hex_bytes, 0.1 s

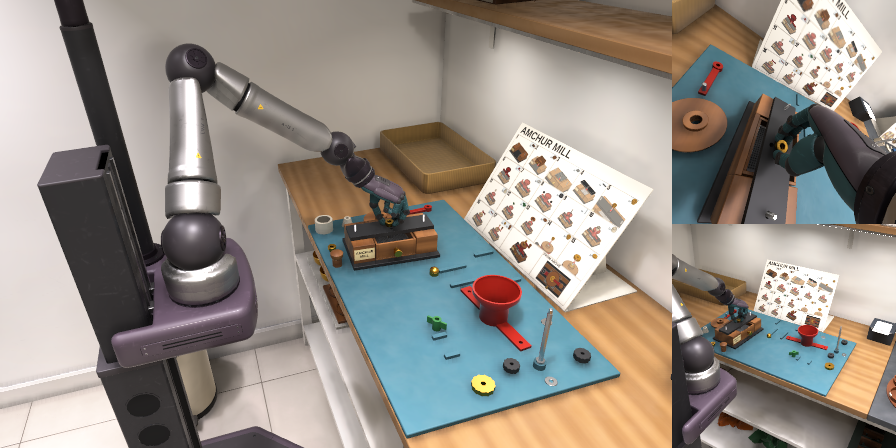R 97 650 1098, 3 100 0, 100 -3 0, 13, tips 15 32 123, 24 59 125, 6 61 125, -10 43 56, -22 42 51. Base. Camera 748, -3 51 86, 100 5 0

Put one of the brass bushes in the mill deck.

800800800800800800FEF8007B281380782D80D800834813800800800800800800800800800
